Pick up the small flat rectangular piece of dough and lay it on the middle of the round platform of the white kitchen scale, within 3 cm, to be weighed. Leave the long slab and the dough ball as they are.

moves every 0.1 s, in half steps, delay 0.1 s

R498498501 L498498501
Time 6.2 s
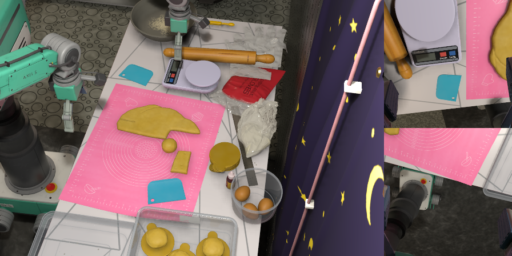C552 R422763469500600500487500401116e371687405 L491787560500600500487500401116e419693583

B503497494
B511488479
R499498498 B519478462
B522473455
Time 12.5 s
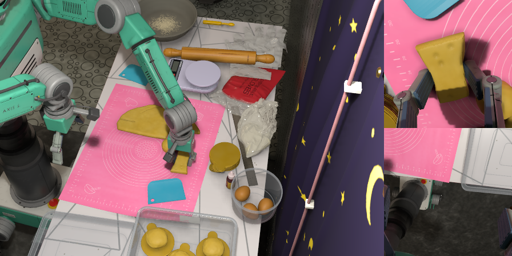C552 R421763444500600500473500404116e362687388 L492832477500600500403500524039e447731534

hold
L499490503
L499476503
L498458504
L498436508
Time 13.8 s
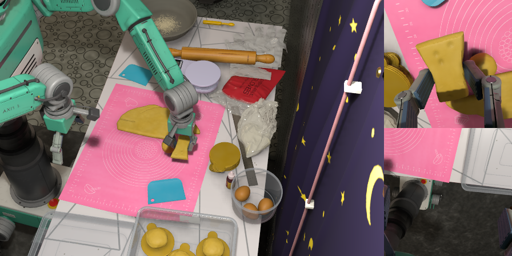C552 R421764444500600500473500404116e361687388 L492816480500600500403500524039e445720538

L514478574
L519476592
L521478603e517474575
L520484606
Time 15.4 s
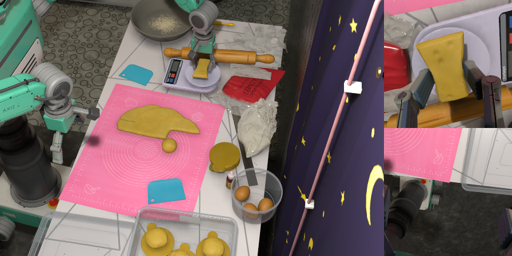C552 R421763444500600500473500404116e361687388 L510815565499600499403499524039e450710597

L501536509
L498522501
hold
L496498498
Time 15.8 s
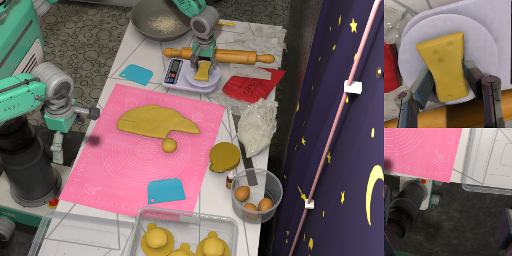C552 R421763444500600500473500404116e361687388 L510822566499600500403499524039e451713597

hold
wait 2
L497496499
L496496498
L498496497
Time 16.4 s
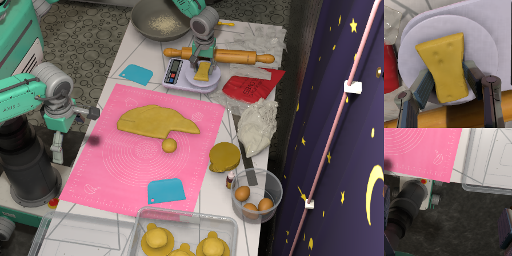C552 R421763444500600500473500404116e361687388 L510821566499600500403500524039e451713596

L498496497
hold
hold
L497496499500500500525
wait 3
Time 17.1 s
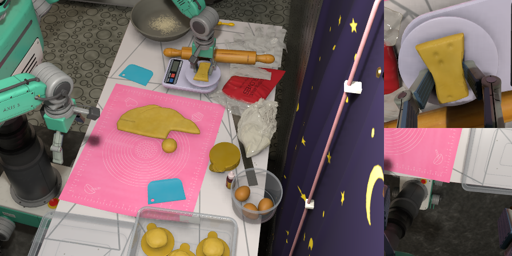C552 R421763444500600500473500404116e361687388 L510821566499600500403499524039e452713596

hold
hold
L497494499
L497478499
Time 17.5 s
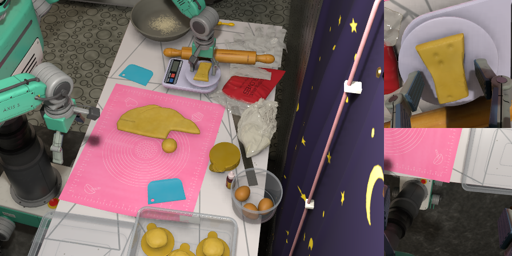C552 R421763444500600500473500404116e361687388 L510821566499600500403499524064e451713596

L497458499499500498508
L494434502
L490418506500500500535e475466521
L476414518
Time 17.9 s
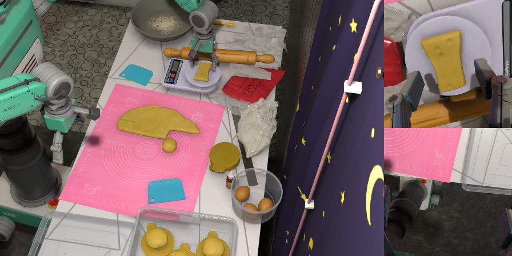C552 R421763444500600500473500404116e361687388 L510813566500600499403500524064e448708598

L462420529501500502540
L451436538501500502540
L448454541500500500517
L458470531
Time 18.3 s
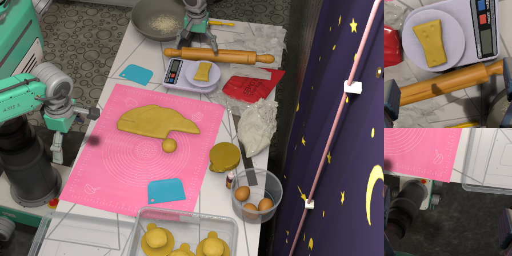C552 R421763444500600500473500404116e361687388 L501796573500600499403500524116e435695608

L471480521
L485490510
hold
hold
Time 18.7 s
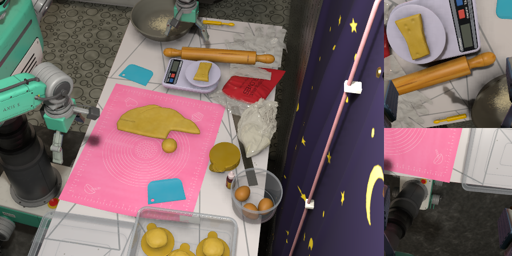C552 R421763444500600500473500404116e361687388 L496793577500600499403501524116e432693611

hold
hold
hold
hold
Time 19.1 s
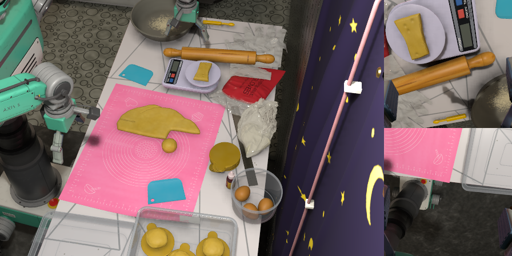C552 R421763444500600500473500404116e362687388 L496793577500600499403500524116e432693611

hold
hold
hold
hold
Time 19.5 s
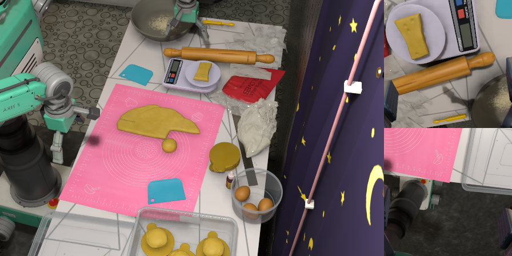C552 R421763444500600500473500404116e361687388 L496793577500600499403500524116e432693611

done
